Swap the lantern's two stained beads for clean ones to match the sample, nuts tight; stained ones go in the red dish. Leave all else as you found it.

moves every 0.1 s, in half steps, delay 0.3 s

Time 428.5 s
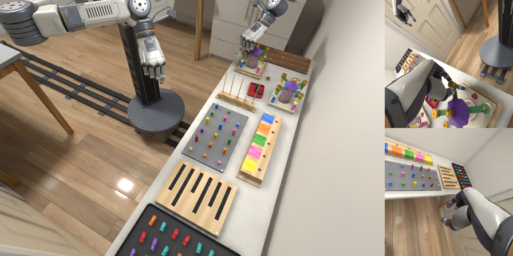C554 R473631401500600500537500407018t515524625i515569626m506543574r490540566l478539560e384583397 L570654479501600499594499533006t516468624i515438625m507455563r490457556l478458551e579585560

L502500499503606500500
L502500499503606500500
L499500498502604499500e491492433
L499500498502592499500
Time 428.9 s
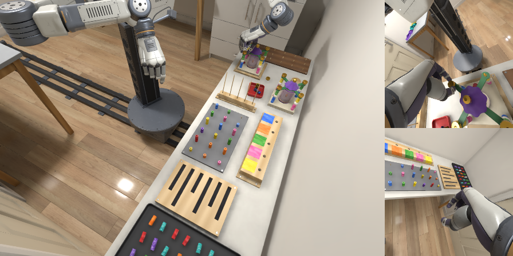C554 R473631401500600500537500407018t515524625i515569626m506543574r490540566l478539560e384583397 L570654479500600499591499458006t516468624i516437625m507455563r490457556l478458551e580584541

L502498499502572499500
L502500499502542499500
hold
hold
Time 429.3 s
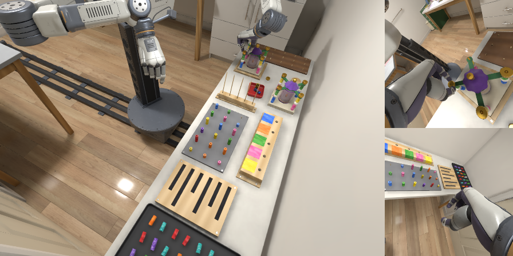C554 R473631401500600500537500407018t515524625i515569626m506543574r490540566l478539560e384583397 L570654479500600500547500412006t517468624i516438625m507455563r490457556l478458551e578583531

hold
Lt498492498i501509497
L499498498t500499500i500501500
Lt500502500i500498500
Lt500504500i501496500
Li500498500
hold
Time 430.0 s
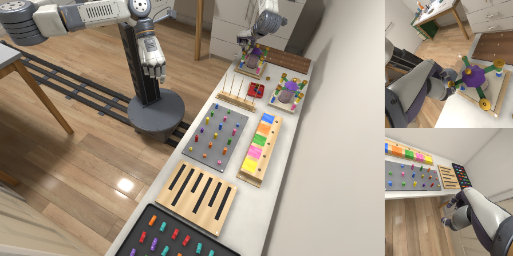C554 R473631401500600500537500407018t515524625i515569626m506543574r490540566l478539560e384583397 L570654479501600500541500409008t517468624i515436625m507455563r490457556l478458551e578583530

Lt499502500m500501504r500502504l500501503
Lt499502500i500499500m500502507
Lt499502500m500502507r500502507l501502506
L500496500t499502500i500499500m500502504l501501503
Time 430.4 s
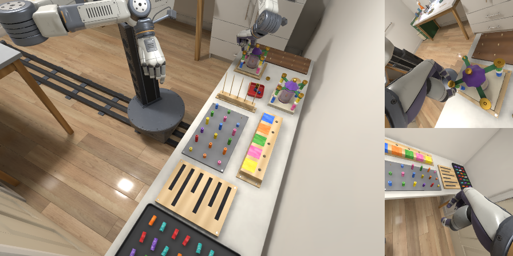C554 R473631401500600500537500407018t515524625i515569626m506543574r490540566l478539560e384583397 L570654479501600500541500409012t517472624i515434625m507455563r490457556l478458551e578583530

L500488500m499501503r500500504l500500503e499488498
L500478500m499500502r500500502l500500502
L503468498500494500500m500500502r500500502
L509462495501480502500m500499502r500500502
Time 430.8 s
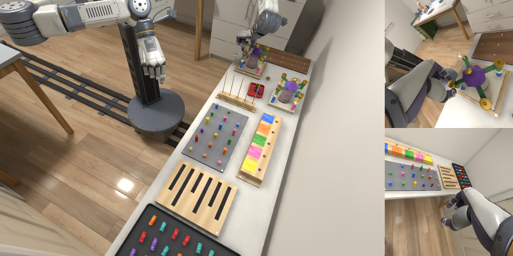C554 R473631401500600500537500407018t515524625i515569626m506543574r490540566l478539560e384583397 L570654479501600500541500409014t516474624i515432625m507458570r490460563l478460556e578582530

L520462490500460500500l501500501
L532470483500438500500e500492510
L541480478500420500500m500499502e501500512
L546492474500408500500m500499501l500501501e504510515
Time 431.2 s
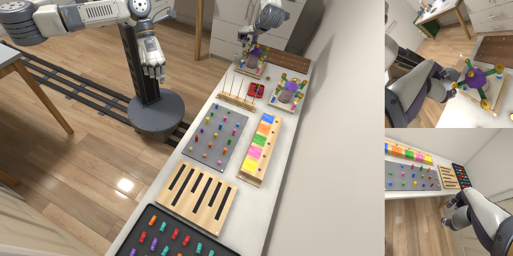C554 R473631401501600500537500407018t515524625i515569626m506543574r490540566l478539560e384583397 L572646478500600500554500416014t516474624i515432625m506457573r490459565l478460558e578579532

L546502474498404501500e506514521
L547508476498402501500e507514528
L547514476499402498500e507514532
L549522475499402498500e507514538
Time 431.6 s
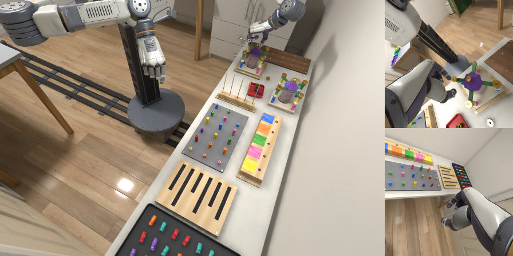C554 R473631401501600500537500407018t515524625i515569626m506543574r490540566l478539560e384583397 L580643473500600500590500456015t516474624i515432625m506457574r490459566l479461559e579581534

L547530473499402498500e506516541
L546540474499402498500e504514548
L546550474497404500500e503512543
L543566477497410500500
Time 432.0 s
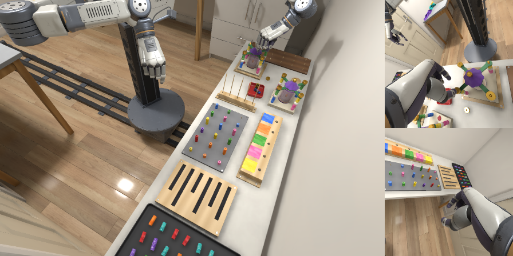C554 R473631401501600500537500407018t515524625i515569626m506543574r490540566l478539560e384583397 L590647468500600501597500525015t516474624i515432625m506456574r490459566l478461560e580584541

L538576480499422498500
L529584482499438498500
L521582488499456498500
L511570494499474498500e501522492
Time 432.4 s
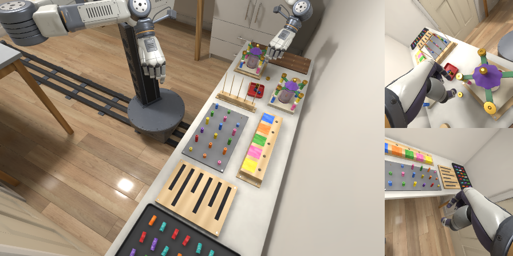C554 R473631401501600500537500407018t515524625i515569626m506543574r490540566l478539560e384583397 L599658463499600500560500580015t516474624i515432625m506456574r490459566l478461560e580587548

L505550496499486498500
L500528497
L497512500
hold
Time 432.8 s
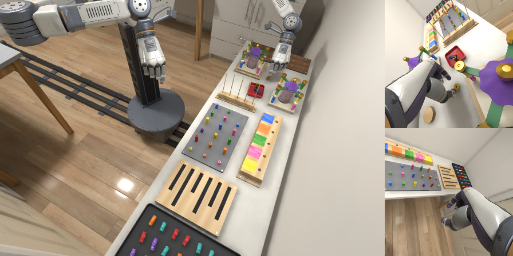C554 R473631401500600500537500407018t515524625i515569626m506543574r490540566l478539560e384583397 L603673461499600500535500594015t516474624i515432625m506456574r490459566l478461560e580592547

hold
L500500500
hold
hold
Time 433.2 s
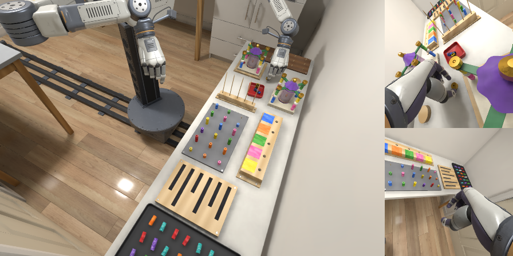C554 R473631401500600500537500407018t515524625i515569626m506543574r490540566l478539560e384583397 L603676460500600500533500594015t516474624i515432625m506456574r490459566l478461560e580593547

L500506500
L500510500
L500514500
L500516500
L500514500
L500510500
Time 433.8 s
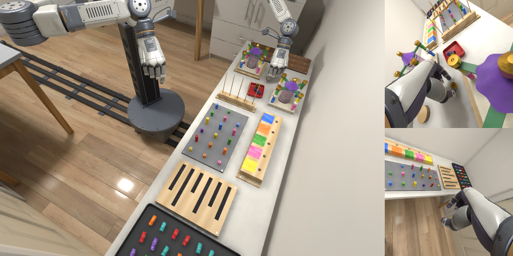C554 R473631401500600500537500407018t515524625i515569626m506543574r490540566l478539560e384583397 L603677460500600500533500594015t516474624i515432625m506456574r490459566l478461560e580594547

L501506502
L501504502
hold
hold
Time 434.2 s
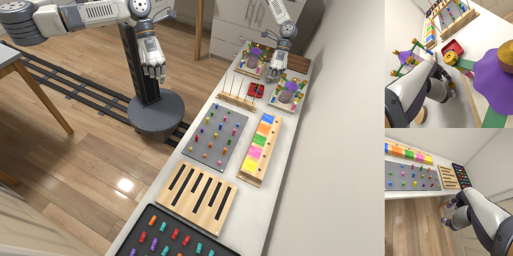C554 R473631401500600500537500407018t515524625i515569626m506543574r490540566l478539560e384583397 L603680460500600500533500594015t516474624i515432625m506456574r490459566l478461560e580595546

hold
Lt500496500i500504500
hold
Li500504500
Lt499497500i500504500
Lt499497500i500504500
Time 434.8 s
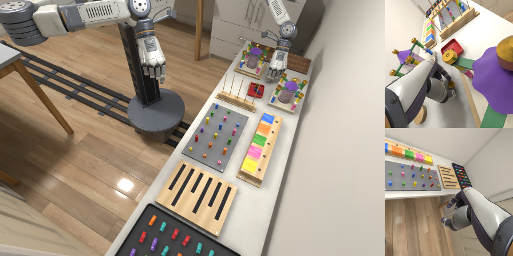C554 R473631401500600500537500407018t515524625i515569626m506543574r490540566l478539560e384583397 L603680460500600500533500594012t516473624i515434625m506456574r490459566l478461560e580595546

Lt499500500i500504500
Lt501496499i501506498
Lt502489497i502511496m500500497r500500497l501499498
Lt502483494i502515494
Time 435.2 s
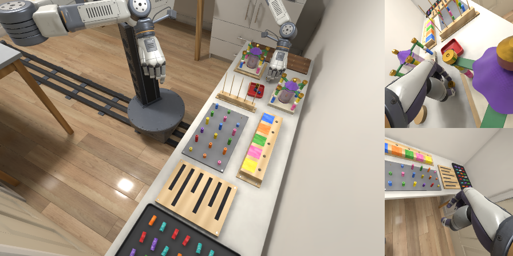C554 R473631401501600500537500407018t515524625i515569626m506543574r490540566l478539560e384583397 L603680460500600500533500594008t515470624i515437626m506456574r490459566l478461560e580595546

Lm500500497r500500497l501499497
Lt501483495m500500497r500500497
Lm500500497l500500498
Li502515495m500500497r500500497l500500498
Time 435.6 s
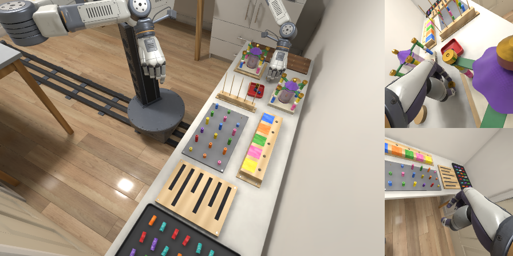C554 R473631401500600500537500407018t515524625i515569626m506543574r490540566l478539560e384583397 L603680461500600500533500594007t516469624i516439625m506456571r490459563l479460558e580595546

Lm500500497l500500498
L500498500m500500497r500499497l500499498
L500492500
L500484500m500500497r500499497l500499498
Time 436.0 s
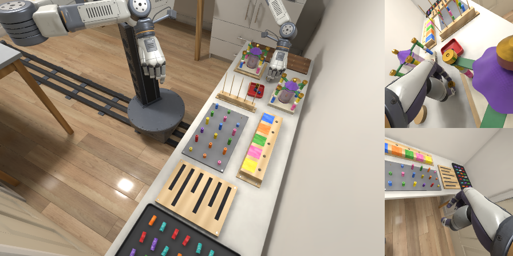C554 R473631401500600500537500407018t515524625i515569626m506543574r490540566l478539560e384583397 L603680461500600500533500594006t515469624i515439625m506456568r490459560l479460555e580595546

L500474500
L498464501500498500500
L497450502500496500500m500499498r500499499l500499499e502468516
L497438505500488500500
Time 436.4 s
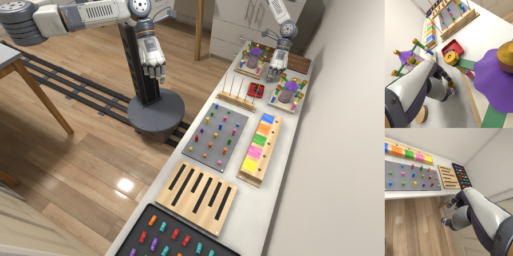C554 R473631401500600500537500407018t515524625i515569626m506543574r490540566l478539560e384583397 L604678461500600500533500594006t515469624i515438625m507456565r490458557l478459552e580594547

L493426511500474500500
L489424519503460500500e492458565
L487430525500450500500e489456567
L484436528500442500500e485452565
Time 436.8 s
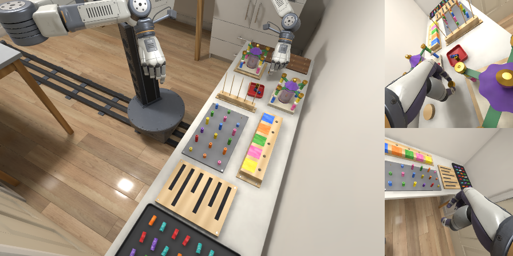C554 R473631401500600500537500407018t515524625i515569626m506543574r490540566l478539560e384583397 L603667461500600500527500596007t515469624i515438625m507455562r490458556l478458551e580586553

L481450528501440502500e484466558
L481462528501440502500e486494554
L484470528500440500500e490518549
L485470529500434500500e492528542
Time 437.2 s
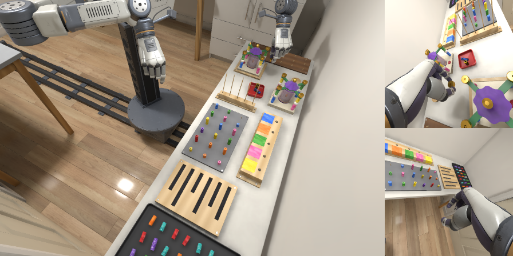C554 R473631401501600500537500407018t515524625i515569626m506543574r490540566l478539560e384583397 L600652467501600500491500600007t515469624i515438625m507455562r490458556l478458551e577578566

L481472535500424500500e493520531
L480474539500414500500e495502514
L476476541500404500500e501490492
L473478544500400500500e506482472
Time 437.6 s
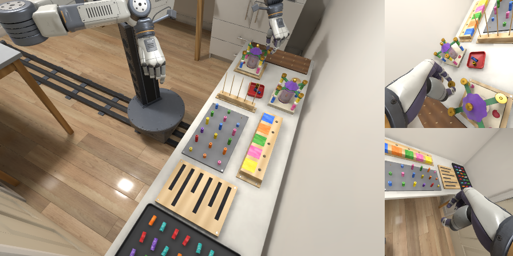C554 R473631401500600500537500407018t515524625i515569626m506543574r490540566l478539560e384583397 L596646473500600501448499585007t515469624i515438625m507455562r490458556l478458551e575582575

L473484547500398500500
L474490548503398500500
L474498548503396500500
L473500547503396500500e512482440
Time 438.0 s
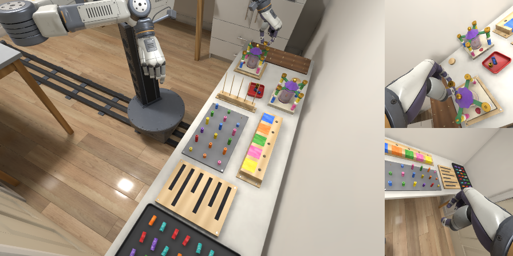C554 R473631401501600500537500407018t515524625i515569626m506543574r490540566l478539560e384583397 L591641482500600499406500533007t515469624i515438625m507455562r490458556l478458551e576579572

L473508547502400503500e507486444
L473516544502406503500e506496452
L478526537504422502500e506506465
L485534527504444502500e504508476
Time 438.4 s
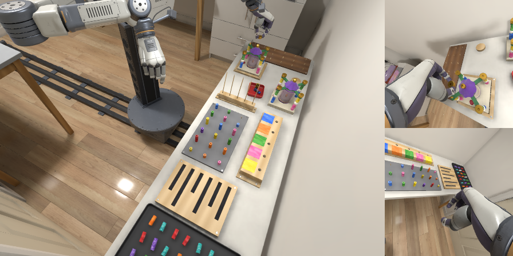C554 R473631401500600500537500407018t515524625i515569626m506543574r490540566l478539560e384583397 L585640492501600499408500461007t515469624i515438625m507455562r490458556l478458551e578576561

L491534515501468502500
L497526505
L498516501501496502500
hold
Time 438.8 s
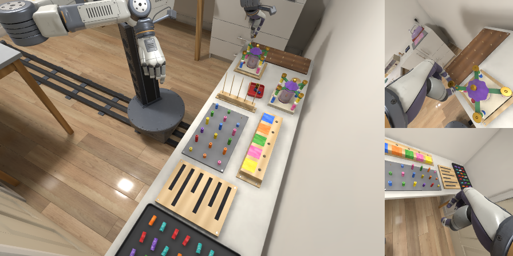C554 R473631401500600500537500407018t515524625i515569626m506543574r490540566l478539560e384583397 L581646499500600500438500422007t515469624i515438625m507455562r490458556l478458551e579578556

hold
hold
L500506500
L498512501
